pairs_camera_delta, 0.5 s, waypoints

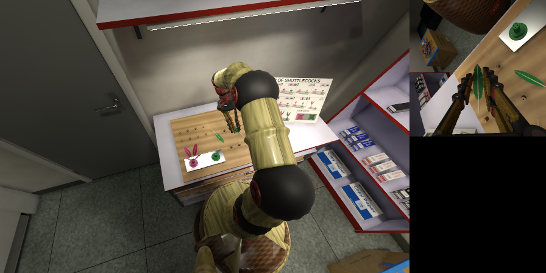R 174 -47 877, 35 84 42, -80 4 60, 22. Camera 898, 0 -52 -85

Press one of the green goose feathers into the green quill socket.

position x=-51 y=+37 z=-70 rotation rx=-28.6 ry=-25.3 rz=-27.3 grip=-6
